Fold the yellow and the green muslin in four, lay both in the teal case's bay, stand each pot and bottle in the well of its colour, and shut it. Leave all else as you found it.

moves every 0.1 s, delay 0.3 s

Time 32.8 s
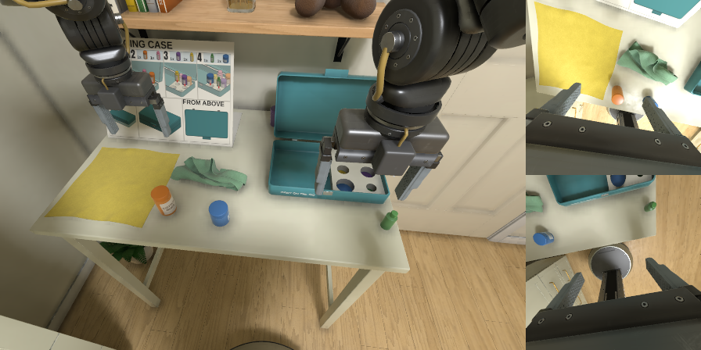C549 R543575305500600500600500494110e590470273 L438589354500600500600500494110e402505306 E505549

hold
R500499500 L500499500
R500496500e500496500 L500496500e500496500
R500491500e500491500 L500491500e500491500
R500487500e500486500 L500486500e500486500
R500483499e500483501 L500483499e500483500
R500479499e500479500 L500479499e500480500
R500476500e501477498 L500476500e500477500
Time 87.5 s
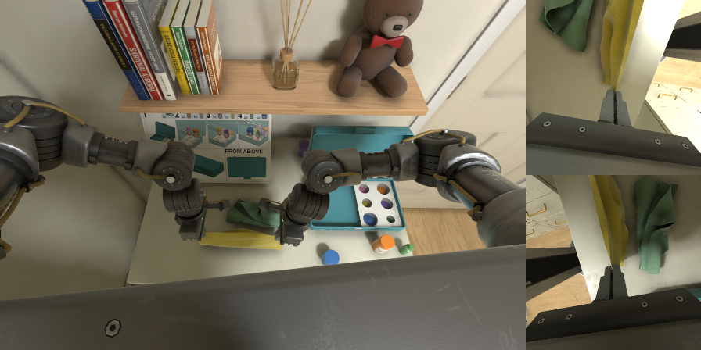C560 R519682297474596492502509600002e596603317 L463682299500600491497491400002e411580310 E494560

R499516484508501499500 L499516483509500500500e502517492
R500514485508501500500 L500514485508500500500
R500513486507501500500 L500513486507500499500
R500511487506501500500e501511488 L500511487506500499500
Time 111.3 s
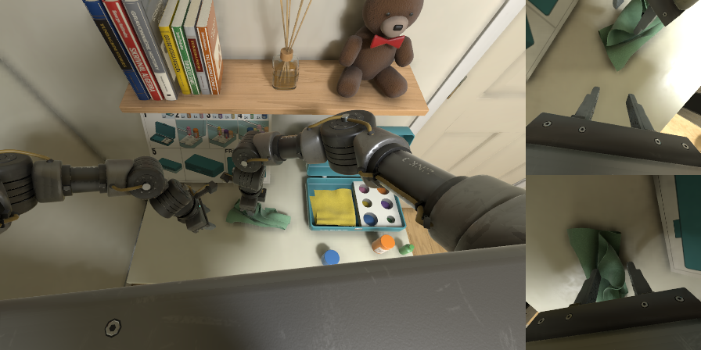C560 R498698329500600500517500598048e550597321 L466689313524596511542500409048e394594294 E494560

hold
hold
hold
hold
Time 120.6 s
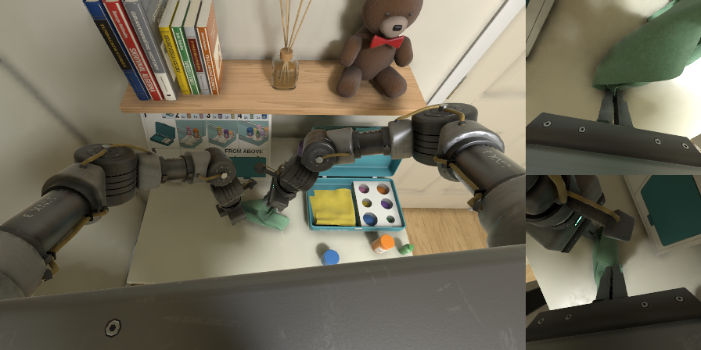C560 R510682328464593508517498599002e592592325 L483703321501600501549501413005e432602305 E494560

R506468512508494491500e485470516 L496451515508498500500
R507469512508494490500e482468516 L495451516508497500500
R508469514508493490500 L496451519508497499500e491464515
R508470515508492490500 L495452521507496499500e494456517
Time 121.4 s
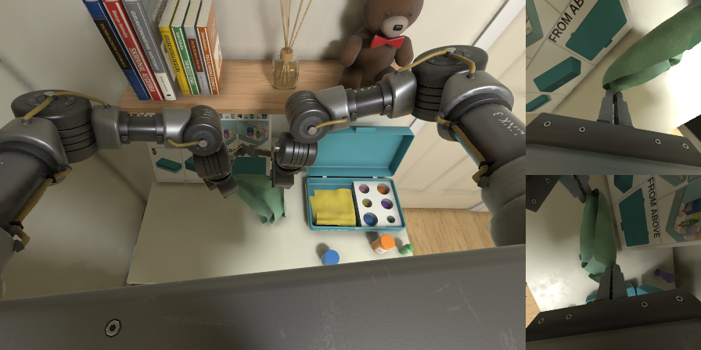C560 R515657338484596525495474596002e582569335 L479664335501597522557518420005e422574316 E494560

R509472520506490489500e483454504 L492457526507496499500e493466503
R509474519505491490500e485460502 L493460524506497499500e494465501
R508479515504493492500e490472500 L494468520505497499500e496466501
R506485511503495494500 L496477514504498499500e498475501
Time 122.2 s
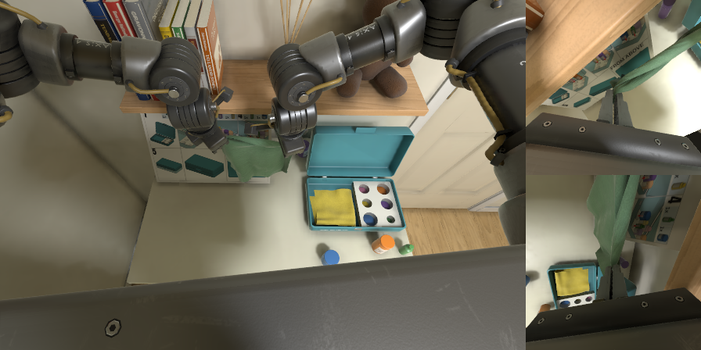C560 R521638352499593537467465588002e573544338 L474636352501593538564528428005e418547319 E494560

hold
hold
hold
hold
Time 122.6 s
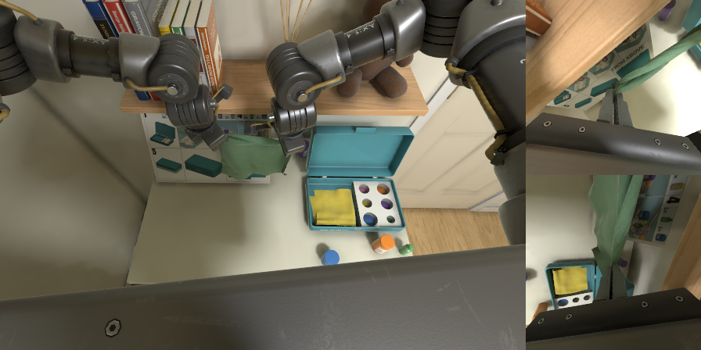C560 R521637352500593538466464587002e572543338 L474635352501593538564528428005e418546319 E494560

R501510494498500500500 L498511493
R501519487497500500500 L498522487499499501500
R501526482496501499500 L498531482498499501500
R501529479495501499500 L498534479
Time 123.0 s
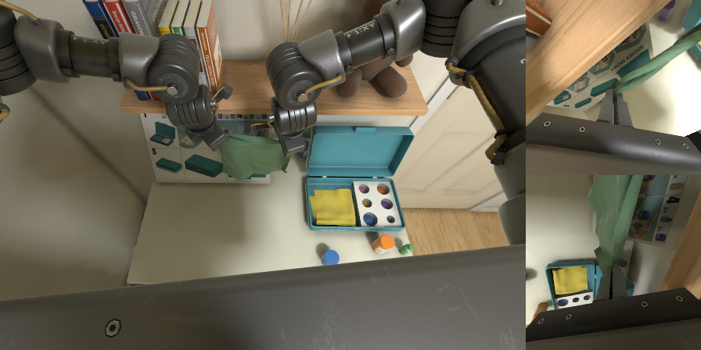C560 R521638352500593538466465587002e572543338 L474635352501593538564529428005e418546319 E494560

R501530476495501500500 L498535476498500500500
R501530474495500500500 L498533474
R500529472494500500500 L498532472498500501500e503523498
R500528471493500500500 L499531470e505523498
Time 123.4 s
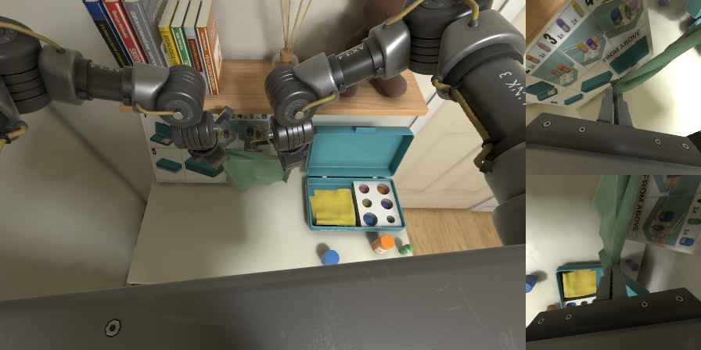C560 R521650343500595531466471590002e571553338 L474649343501593536564527428005e419557318 E494560

R501528470493501500500 L499529470498500500500e503524496
R501528469493501500500 L498528469498500500500e502525495
R500528468493500500500 L497528468498500501500e503525495
R500528467493500499500 L498528467498500501500e504526494
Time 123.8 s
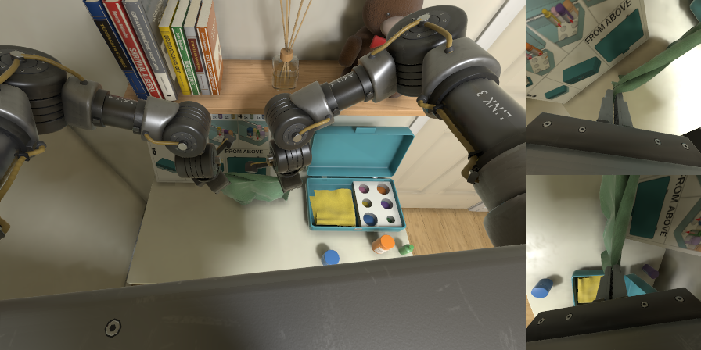C560 R521661331500597523466478592002e569563337 L474661332501594533564525428005e420567317 E494560

R500528467493500499500 L498528467498500500500e504525493
R500527467493501500500 L498527467498500500500e503526492
R500526466493501500500 L498527467497500501500
R500525466492500500500 L498527467497500501500
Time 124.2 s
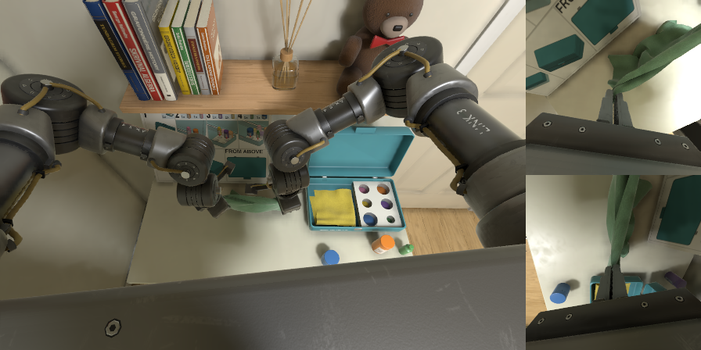C560 R521671320500599515466486593002e568571335 L474671320501595531564524427005e421575316 E494560

R500524465491500500500e498522492 L498526466497500500500
R501523464491500500500 L498525465
R500521463491500500500 L498524464498500501500
R500521462491501500500 L499524464497500501500e506525487
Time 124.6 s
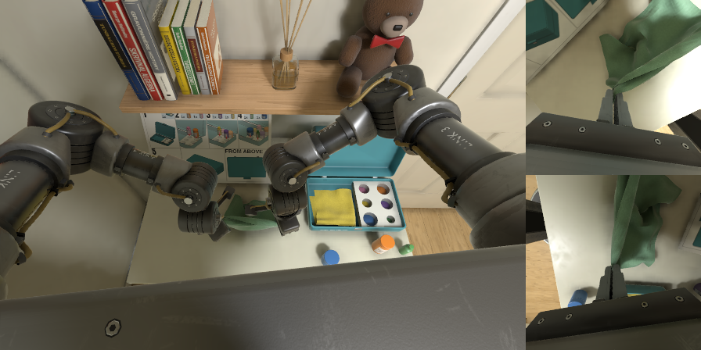C560 R521682305500600503466497594002e566583331 L473683306501596527564521426005e422588311 E494560

R500520463491501500500 L499524465497500500500e501526484
R501520466491500500500 L498524466497500500500e493531478
R500521475492500500500 L498522470e493529478
R500522485493500499500 L498519475498500501500
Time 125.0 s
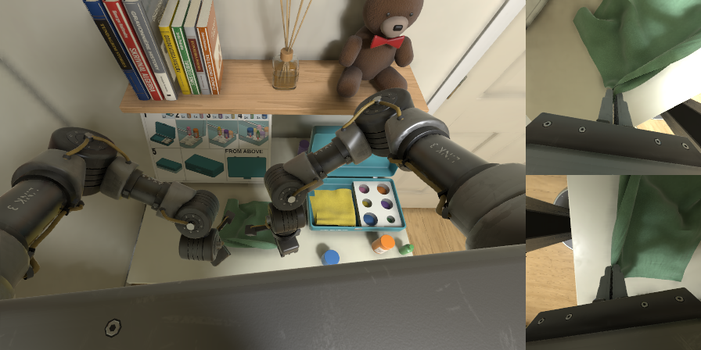C560 R521691290499600490467509594002e566593327 L474693292501597524564518426005e423598305 E494560

R501521495495500500500 L498516482
R502517501497500500500 L499512489
R502510502 L500507494499500500500
L499503497
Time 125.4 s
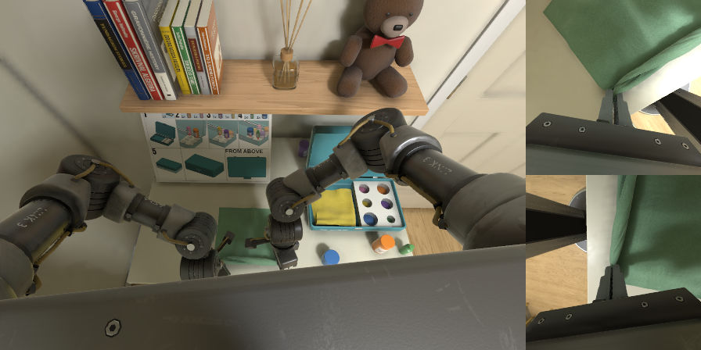C560 R521699284500598481466518592002e567599323 L474701282500598522564516425005e423607299 E494560

hold
hold
hold
hold
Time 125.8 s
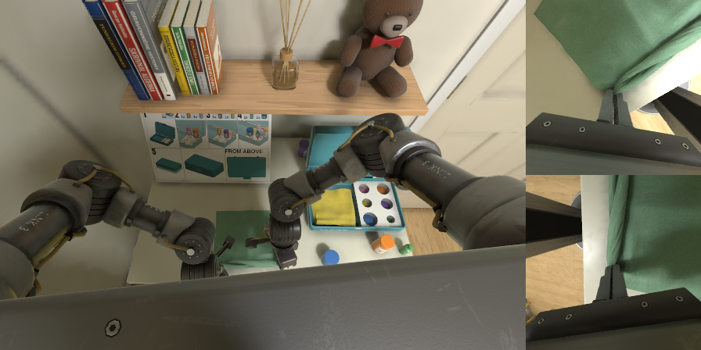C560 R521702284500598480466519592002e567600322 L473702280501598521564516425005e422608298 E494560

R500500500
hold
hold
hold
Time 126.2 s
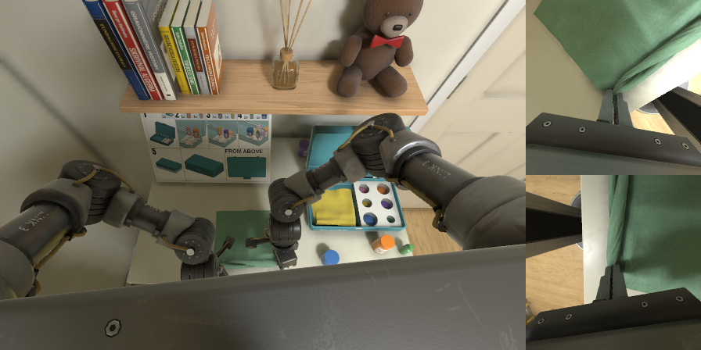C560 R521701284500598480466519592002e567600322 L473702280501598521564516425005e422608298 E494560

R500500500
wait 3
R501500500500500500530 L499500499500500500527
hold
L499501499
hold
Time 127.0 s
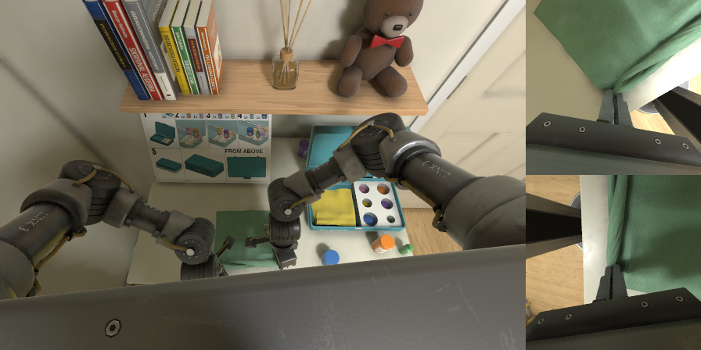C560 R520701284500598480466519592002e567600322 L473702280501598521564516425005e422608298 E494560

hold
R499500499
hold
R500496500501500500500 L501492500498501500500
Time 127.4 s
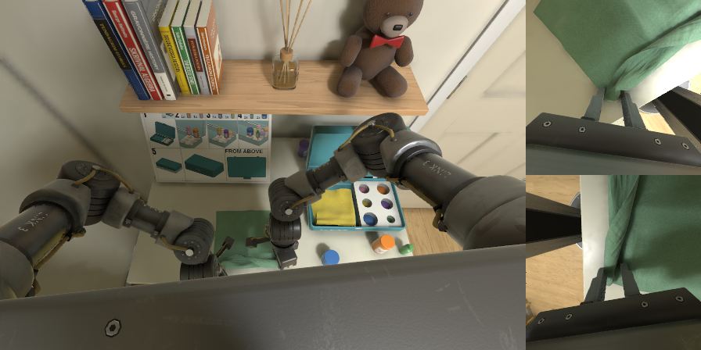C560 R521701284500598480466519592032e567600322 L473703280501598521564516425032e421608297 E494560

R501489500503500500500 L501479500495501501500
R502482501504501500500 L500471503493503501500e504481516
R503478502505503499500 L499469508493508502500
R505477506506505499500 L499474512494513502500
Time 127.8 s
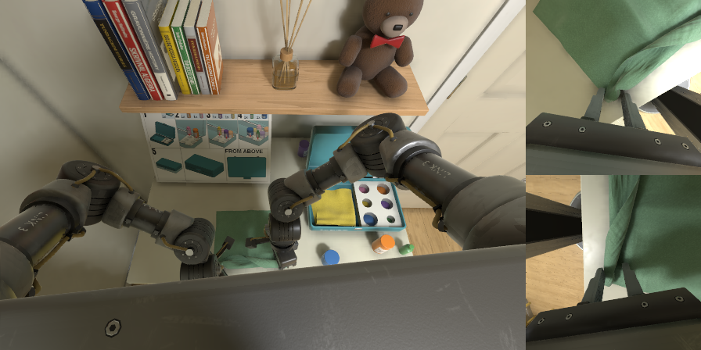C560 R521700284500598481466518592032e567599323 L473700280501598519564514424032e422607299 E494560

R505476508506507499500 L498481515495517502500
R506478511506509499500 L498486516496519502500
R507481513505510499500 L498487516497519501500
R509485514504511499500 L498488516497519501500
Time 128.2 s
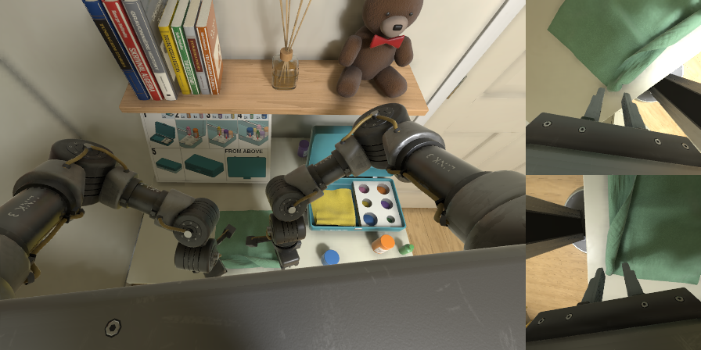C560 R522691286499599489471511595032e568594326 L473689283500600510552508415032e421597306 E494560

R509486513503511499500 L498488516497519501500
R508487512503510499500e505487506 L499488515497518501500
R507489510503509499500e504488506 L499488514497517501500
R506491509502507500500e504490504 L498490512497515501500
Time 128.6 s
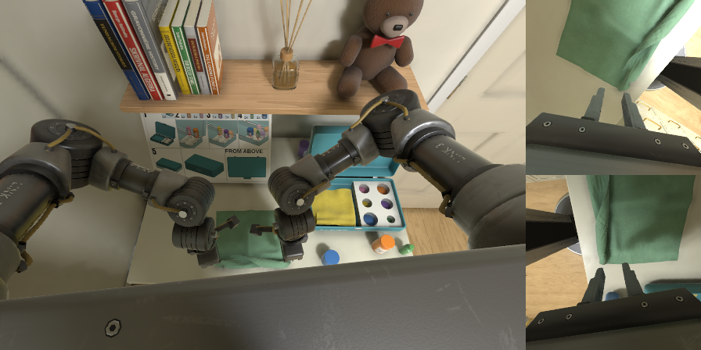C560 R525683291499600496486504599032e571589329 L472683290501600505526504404032e419589310 E494560

R505493507502506500500e504493503 L498493509498511500500
R503496504 L499496505499506500500
hold
R500499500
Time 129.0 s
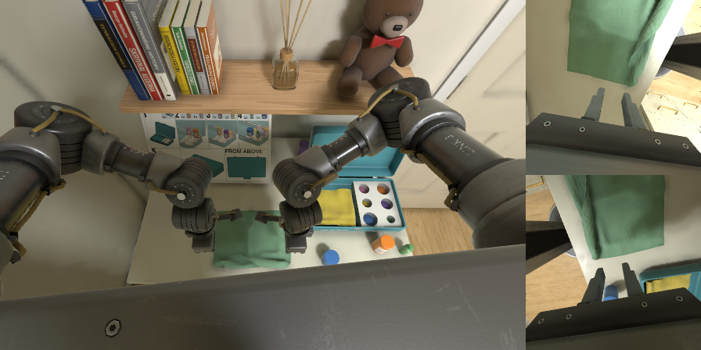C560 R528679295500600499497501600032e572585331 L471679295500600501505501400032e418584312 E494560

L500500500
R500500500500500500506 L500500500500500500506
R499507500 L501507499
R499517500 L502517498500499500500
